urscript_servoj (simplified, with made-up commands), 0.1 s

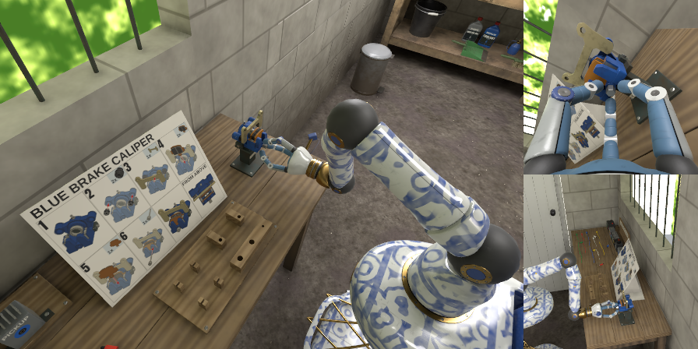R joints 5 62 -26 122 -17 -98 -159, 612 -168 109, 100 1 0, 0 -1 -100, 26, tips 0 -21 147, 18 10 146, -18 10 147. Torso joints 519. Base. Camera 299 450 786, 30 -58 -76, -85 -52 5
servoj([0.0794, 1.0798, -0.4559, 2.1265, -0.2929, -1.7055, -2.7717])
rq_move(209)
set_thumb([0.000, -0.021, 0.147])
set_index([0.018, 0.010, 0.146])
set_middle([-0.018, 0.010, 0.147])
set_torso([0.519])
set_base([0.000, 0.000, 0.0000])

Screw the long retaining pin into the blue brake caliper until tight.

servoj([0.0812, 1.0799, -0.4521, 2.1269, -0.2906, -1.7057, -2.7678])
rq_move(216)
set_thumb([0.000, -0.018, 0.147])
set_index([0.016, 0.009, 0.147])
set_middle([-0.015, 0.008, 0.147])
set_base([0.000, 0.000, 0.0003])
